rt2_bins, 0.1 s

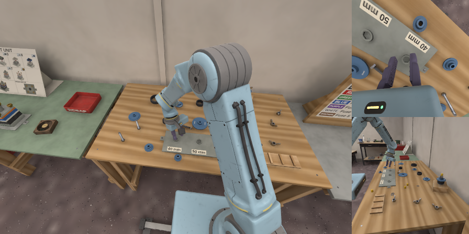R 394 241 72, -30 -21 -93, -71 70 7, 29. Base. Camera 17 194 653, 65 8 -76, 12 -99 0

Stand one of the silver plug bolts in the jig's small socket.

0 118 127 125 131 115 99 152 128 128 128
